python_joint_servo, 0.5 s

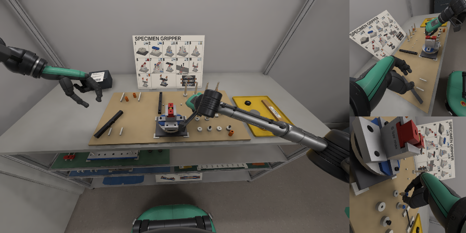R joints 61 45 -66 121 22 -84 27, 516 -135 63, 25 -44 -86, 86 50 0, 1, tips 15 35 124, 16 58 125, 6 44 66, -10 40 59, -21 39 53. L joints 59 69 -36 98 109 -80 -16, 480 273 182, -25 -24 -94, -70 71 0, 26, tips 15 -26 124, 24 -67 126, 6 -68 125, -10 -40 66, -21 -39 59. Torso joints 227. Base. Head -3 40. Camera 147 -4 455, 67 -4 -75, -5 -100 1
right.servo_j([1.066, 0.780, -1.150, 2.112, 0.385, -1.468, 0.466])
right.gripper.move(0.001)
right.move_thumb(0.015, 0.035, 0.124)
right.move_index(0.016, 0.058, 0.125)
right.move_middle(0.006, 0.044, 0.066)
right.move_ring(-0.010, 0.040, 0.059)
right.move_little(-0.021, 0.039, 0.053)
left.servo_j([1.022, 1.202, -0.621, 1.707, 1.906, -1.391, -0.277])
left.gripper.move(0.026)
left.move_thumb(0.015, -0.026, 0.124)
left.move_index(0.024, -0.067, 0.126)
left.move_middle(0.006, -0.068, 0.125)
left.move_ring(-0.010, -0.040, 0.066)
left.move_little(-0.021, -0.039, 0.059)
torso.move(0.227)
base.move(0.000, 0.000, 0.000)
head.move(-0.052, 0.696)

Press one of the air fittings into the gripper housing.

right.servo_j([1.107, 0.763, -1.117, 2.152, 0.443, -1.528, 0.434])
right.move_thumb(0.016, 0.044, 0.121)
right.move_index(0.017, 0.050, 0.122)
right.move_middle(0.007, 0.045, 0.063)
right.move_ring(-0.010, 0.042, 0.056)
right.move_little(-0.021, 0.041, 0.051)
